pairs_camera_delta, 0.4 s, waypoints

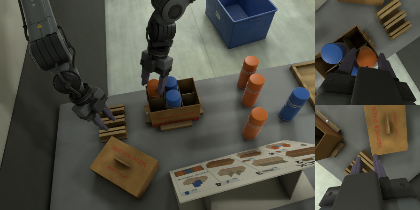R -165 56 786, 39 63 67, -50 76 -41, 30. L -16 -68 837, -14 75 65, -79 -47 38, 60. Base. Camera 819, -10 -53 -84

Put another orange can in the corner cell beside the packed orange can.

R: position x=+0 y=+0 z=+1 | L: position x=+31 y=-25 z=-41 rotation rx=-0.2 ry=+0.3 rz=+0.0 grip=+12 | base forward=+0 left=+0 turn_left=+0.0
